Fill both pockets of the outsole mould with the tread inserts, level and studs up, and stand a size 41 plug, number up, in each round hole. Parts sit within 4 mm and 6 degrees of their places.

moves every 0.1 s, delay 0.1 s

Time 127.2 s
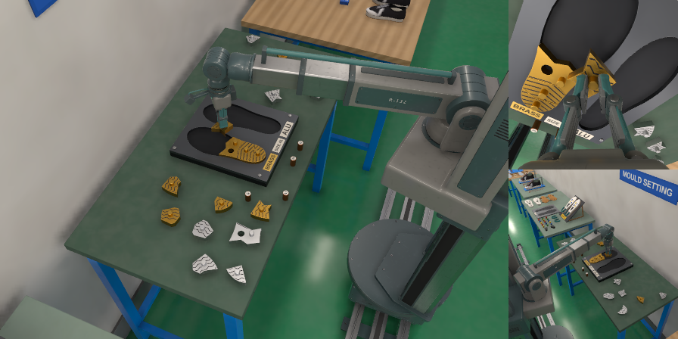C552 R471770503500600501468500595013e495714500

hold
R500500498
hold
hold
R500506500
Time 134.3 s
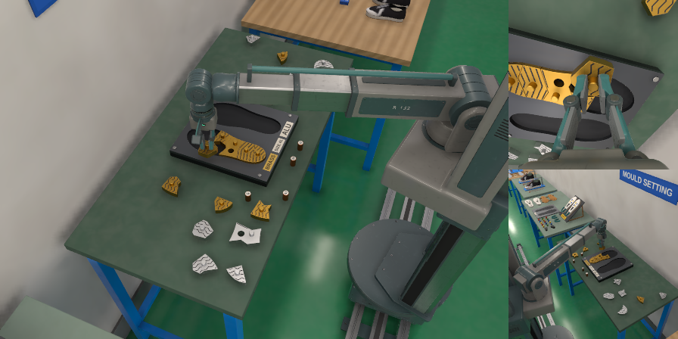C552 R461769482500600500400500504013e486713481

hold
hold
hold
hold
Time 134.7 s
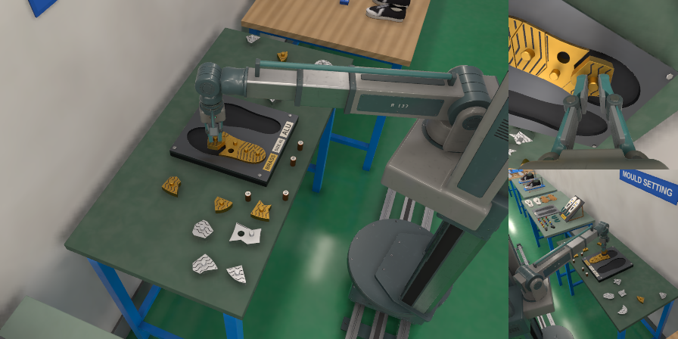C552 R466771490500600501401500486013e491715487

hold
R500506500
R500512500
R500517500
R500517500
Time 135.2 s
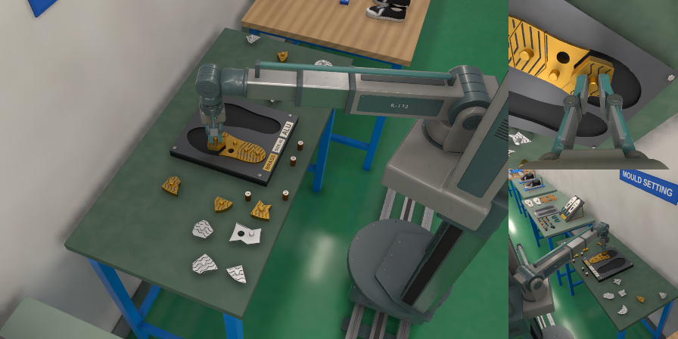C552 R466773490500600501401500486013e491716487

R500517500
R500516500
R500512500
hold
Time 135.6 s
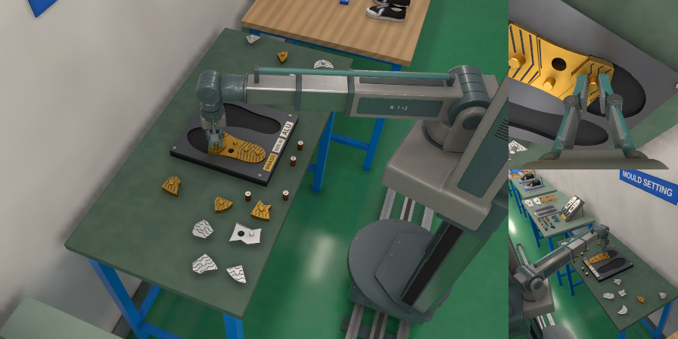C552 R465779490500600501401500486013e491721487

hold
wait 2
R500500500500500500510
hold
hold
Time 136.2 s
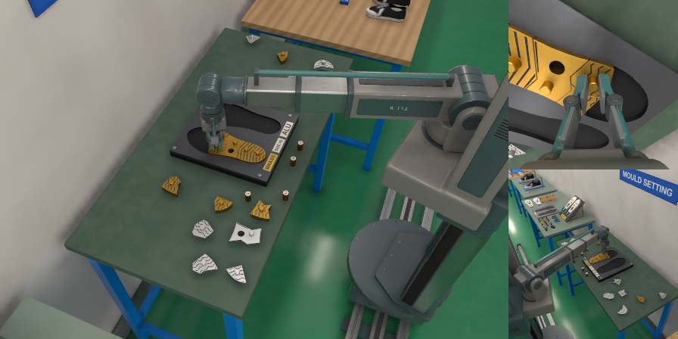C552 R465780490500600501401500486013e491723487

hold
hold
hold
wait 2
R500488500
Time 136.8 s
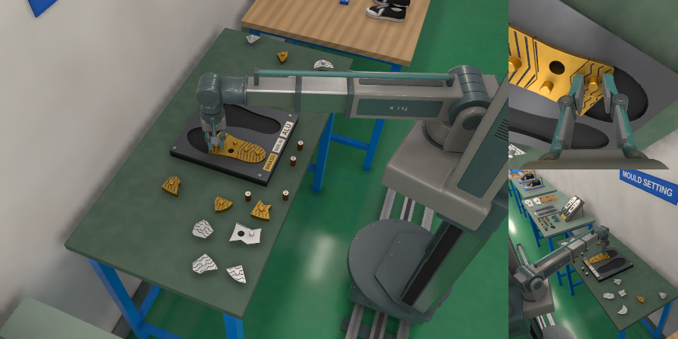C552 R465780490500600501401500486024e490723487

R501475498500500500510
R507464490
R514461478
R525467461
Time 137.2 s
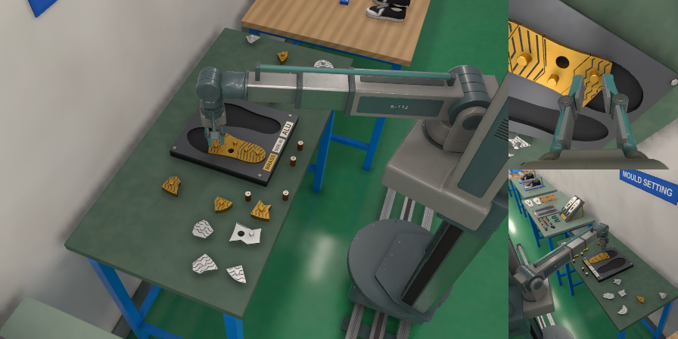C552 R466773488500600501401500486025e491718487

R534475446
R541485434500501500500
R545494428
R547505425
